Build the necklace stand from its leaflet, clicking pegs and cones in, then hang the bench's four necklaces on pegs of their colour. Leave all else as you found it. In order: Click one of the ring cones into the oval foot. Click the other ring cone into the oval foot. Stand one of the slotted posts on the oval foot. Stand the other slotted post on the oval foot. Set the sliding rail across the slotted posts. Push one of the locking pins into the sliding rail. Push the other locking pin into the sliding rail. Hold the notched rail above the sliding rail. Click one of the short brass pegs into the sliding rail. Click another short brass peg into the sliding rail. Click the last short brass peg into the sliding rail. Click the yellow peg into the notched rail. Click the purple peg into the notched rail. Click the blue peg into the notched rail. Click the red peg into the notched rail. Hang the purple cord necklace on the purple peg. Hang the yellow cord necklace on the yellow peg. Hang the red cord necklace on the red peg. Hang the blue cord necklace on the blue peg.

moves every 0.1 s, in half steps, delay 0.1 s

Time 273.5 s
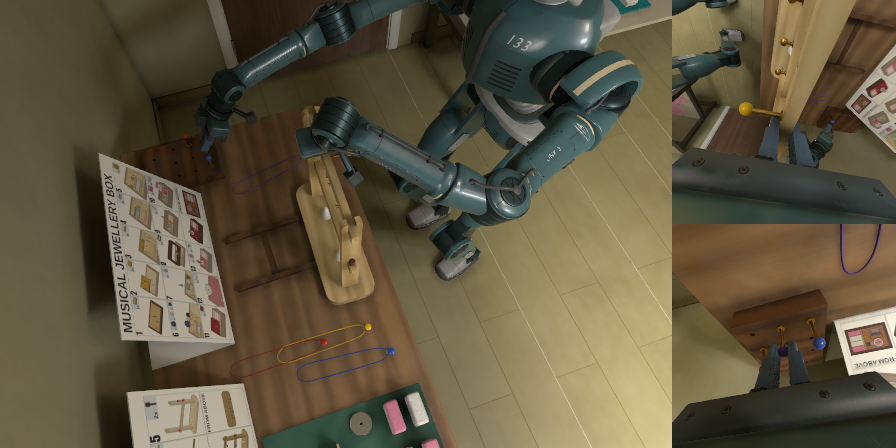C564 R406759428452586484532500405012e494704479 L489697384487591540404499471013e564675343

L497534499
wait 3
R497502497
R494502496
hold
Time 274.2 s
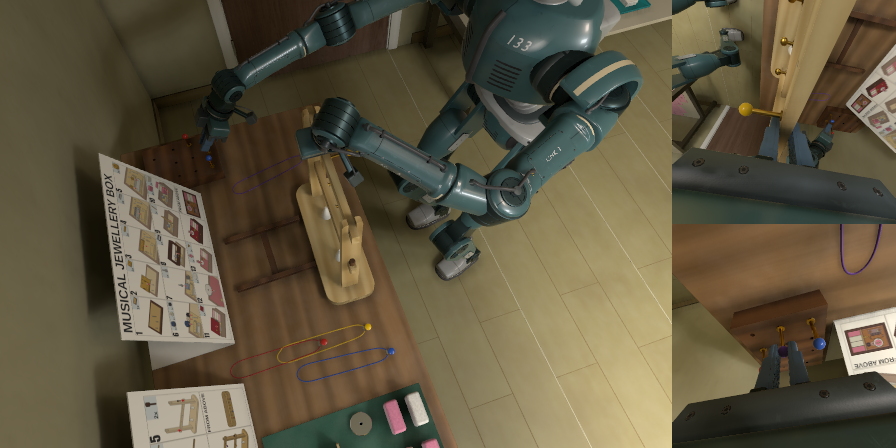C564 R406760428452586484532500405012e494704479 L489697384487590541404499471013e564676343

hold
hold
R497486499
R500468500
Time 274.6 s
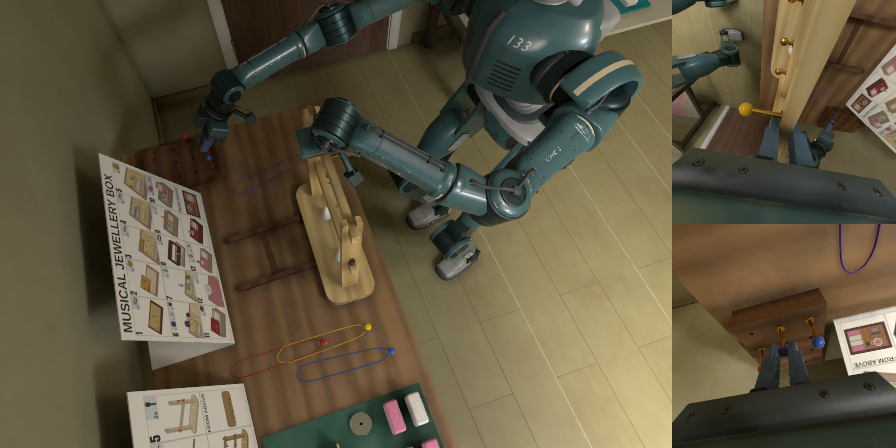C564 R406759428452586484532500405012e494703478 L489697384487590541404499471013e564676343

R513460501501498504500
R529464503501496508500e492514576
R546470508503494512500
R561472508503492514500
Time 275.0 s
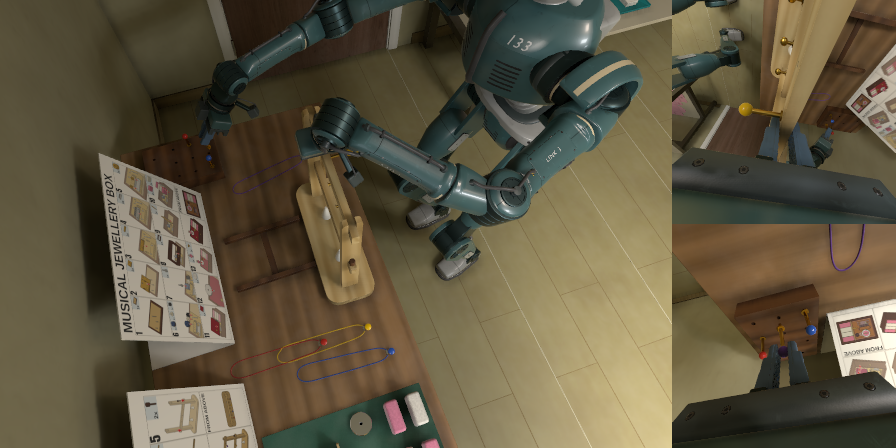C564 R409751428449585484533502406012e492705488 L489697384487590541404499471013e564676343

R574476507505490517500
R584474505504490520500
R591474501503488525500
R592474494506488526500
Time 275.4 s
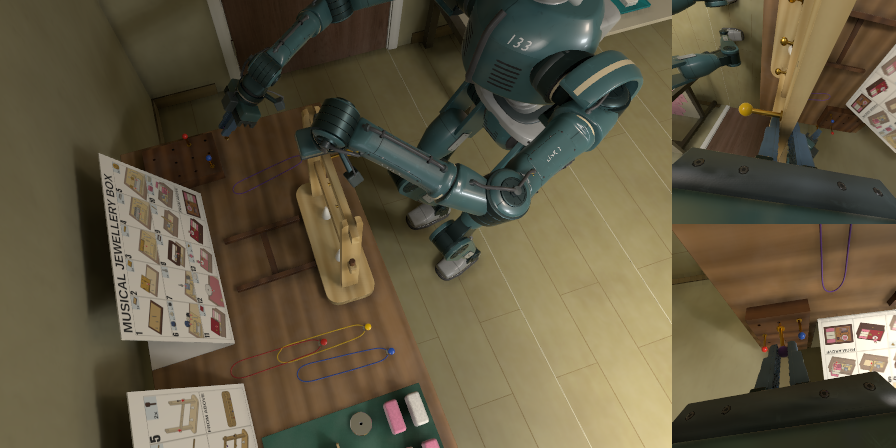C564 R428744430438576481539510409012e495710510 L489697384487590541404499471013e564676343

R594476487506488526500
R591476481504486526500e506504521
R593476478505486528500
R593476474505486530500
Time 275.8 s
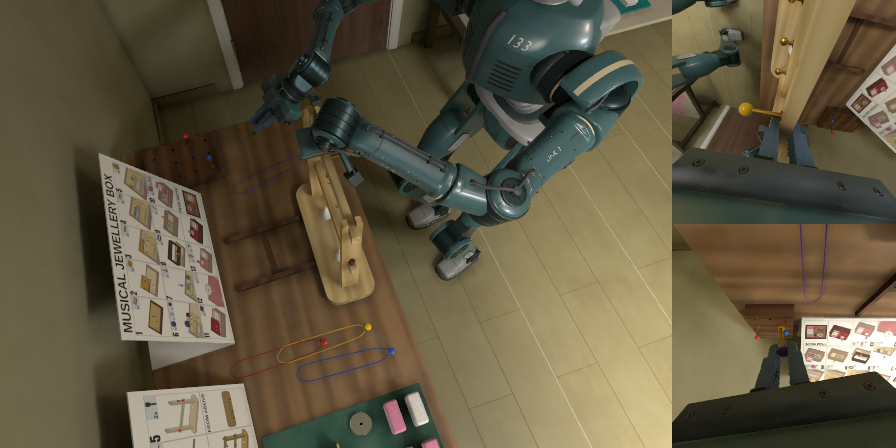C564 R446738428427564477544520413012e496711515 L489697384487590541404499471013e564676343

R591478470505486530500
R591476468506486532500
R593474468508484536500
R593470468508482538500
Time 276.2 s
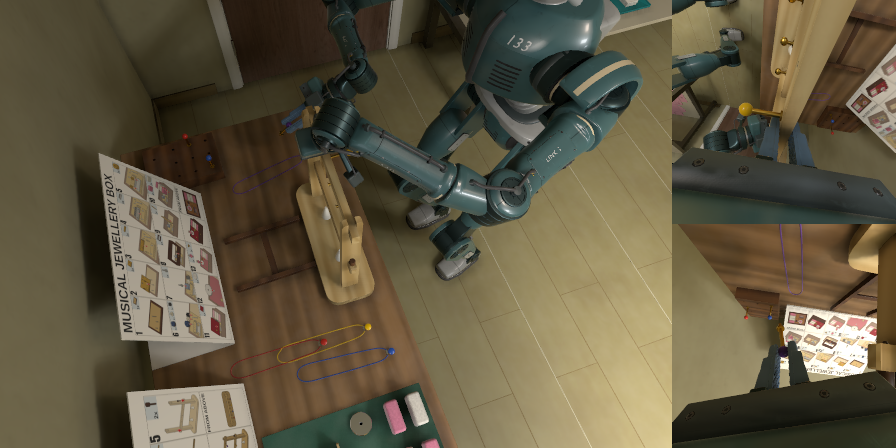C564 R467732423416547471547534418012e497715512 L489697384487590541404499471013e564676343

R591466468507482538500e499510455
R588458467506480543500e495502450
R586450466508478546500
R578440463508476548500e501504452
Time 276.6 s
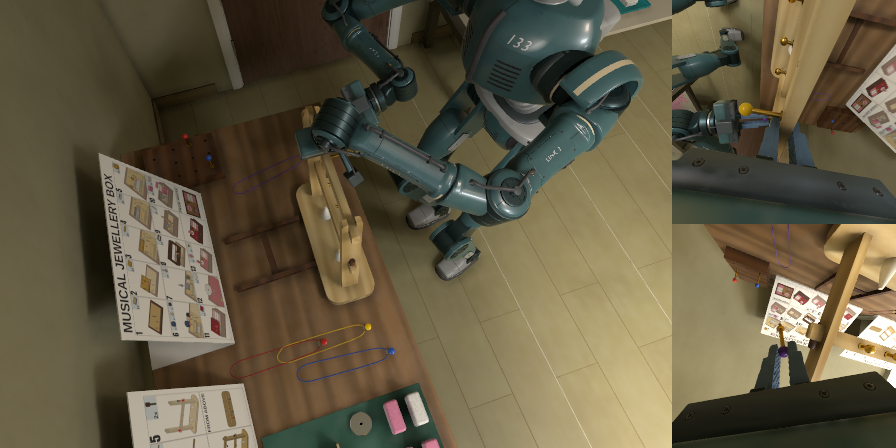C564 R488724417411522460545552427012e497718503 L489697384487590541404499471013e564676343

R571430457510474552500e509516462
R557422447509474555500e505506468 Le505508496
R540418439508476553500e489476468
R521422434508478548500e479452469
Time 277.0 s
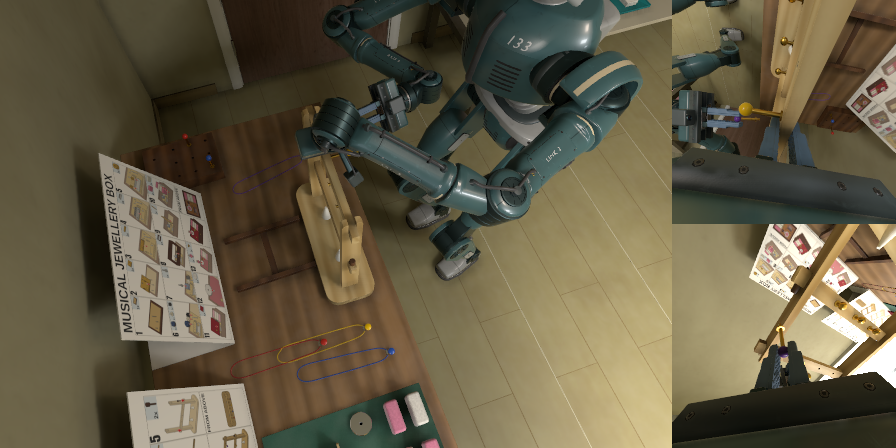C564 R505706406419487443531574440012e497717491 L489697384487590541404499471013e564675343

R504434434507480540500e478446477
R483460451503488523500e482460492
R467484470501494508500
R473496487
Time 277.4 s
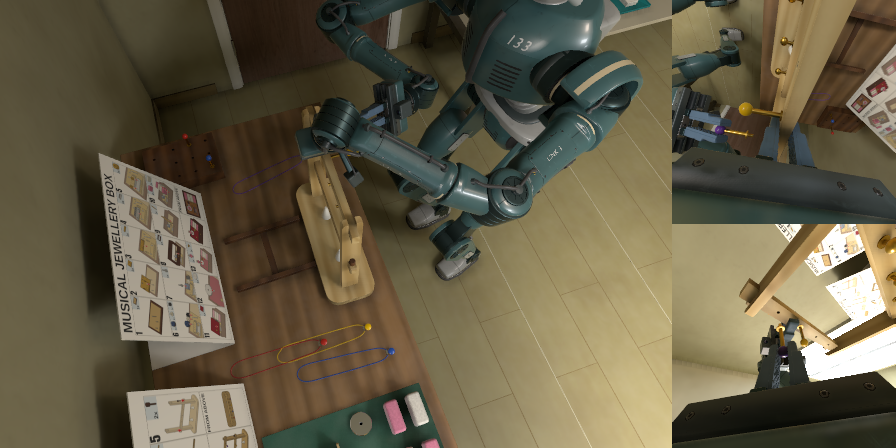C564 R506695395431471434518582445012e494709488 L489697384487590541404499471013e564675343

hold
hold
R496504500
hold
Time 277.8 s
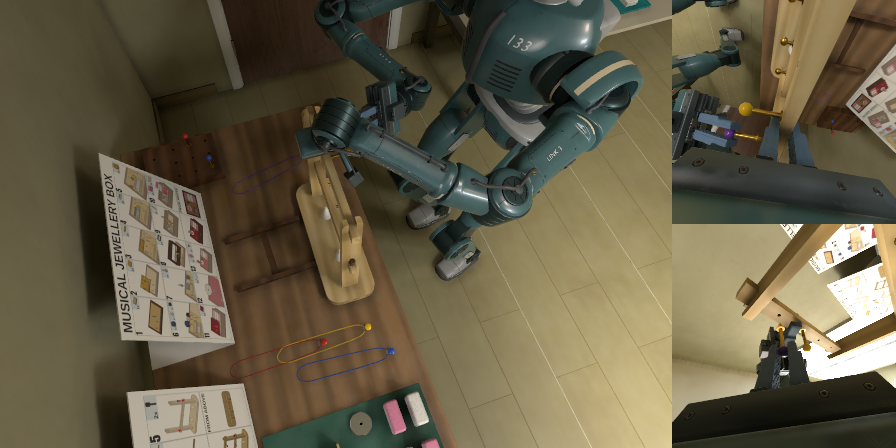C564 R503694394432470433518582446012e493708490 L489697384487590541404499471013e564675343

R490504497501502497500
R481504495502504493500
R478504494502502493500
R480502493500500496500
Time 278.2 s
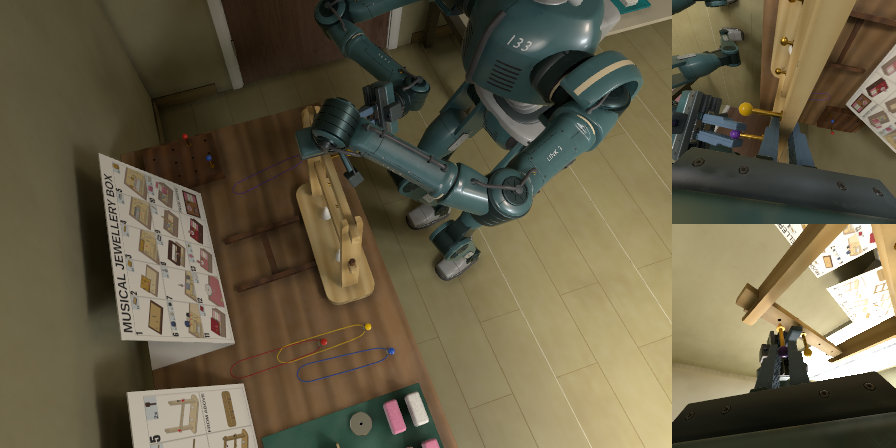C564 R500694393430473434520582446012e493708490 L489697384487590541404499471013e564675343

R480502493
R482502492
R483502496
hold
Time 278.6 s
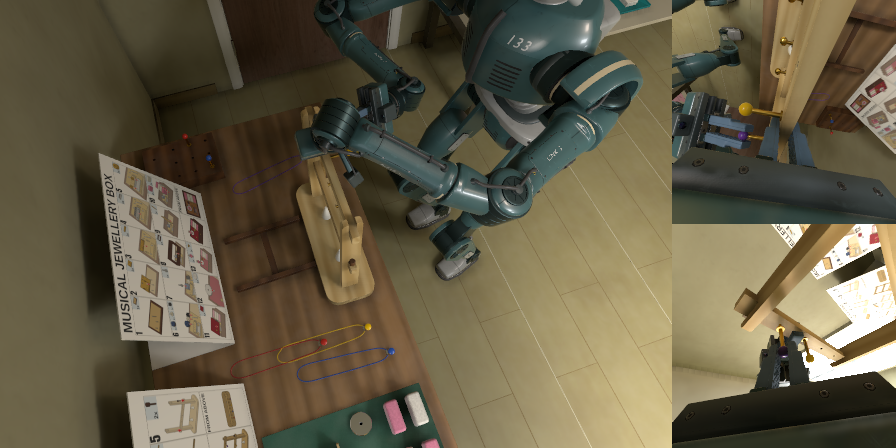C564 R498694392430473433520582446012e493707491 L489697384486590541405499470013e564675343

R488502496
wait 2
R488502496 L503534503
R486502497 L505534502
R483502494 L506534504
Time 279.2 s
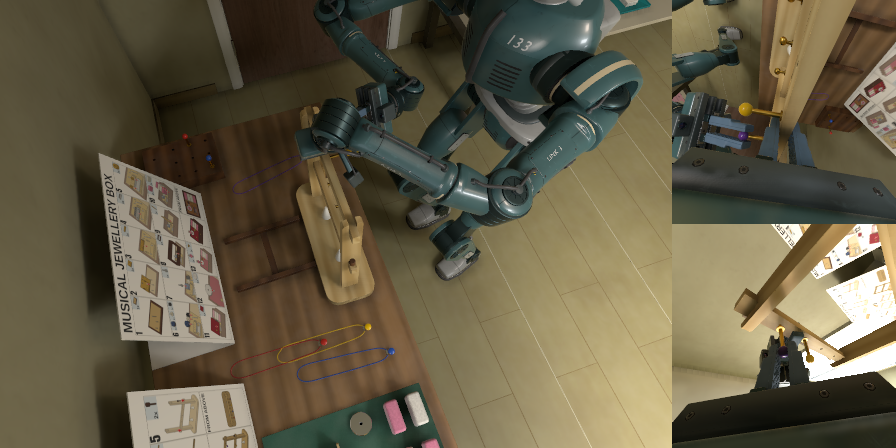C564 R498694392430473433521582446012e493707491 L489697384486590540405498470013e564675343

R479502491 L509534505
R473500491 L511534506
R466498496 L512534508
R465500499
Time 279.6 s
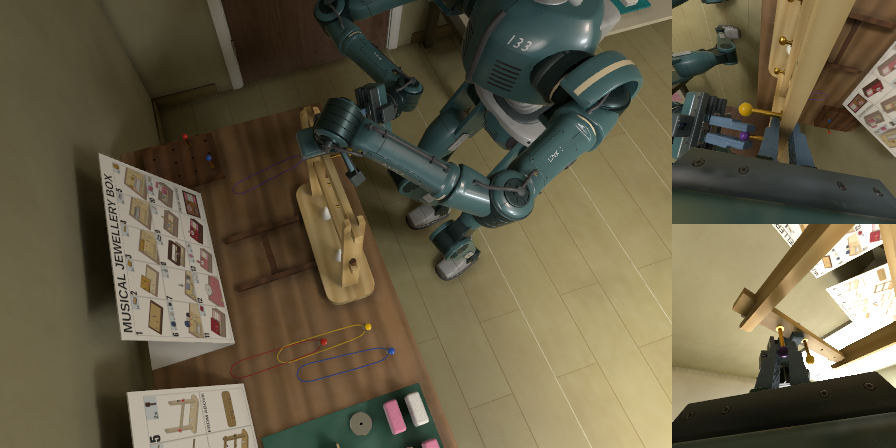C564 R497694391431473433521582446012e493707492 L489697384484590540405497468013e565675342

R470504499e497490503
R471506497
R472506494
R472504494
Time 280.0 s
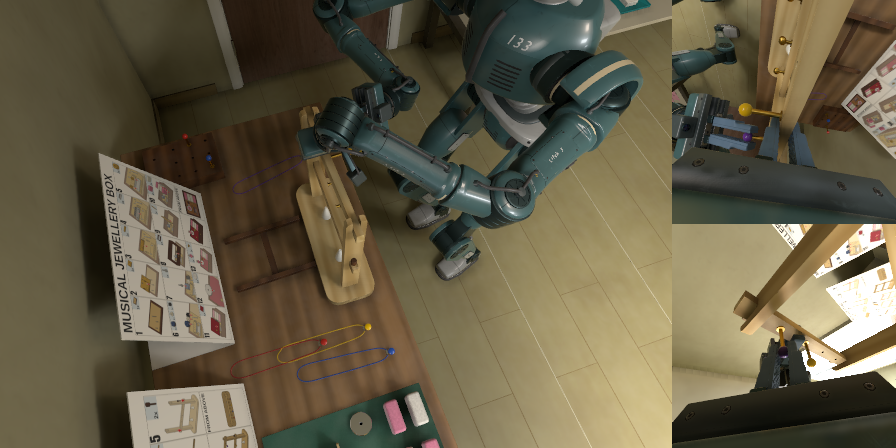C564 R496694392432473432521581446012e492706492 L489697384483590540405497468013e565675342

R472500494
R472500494
hold
hold
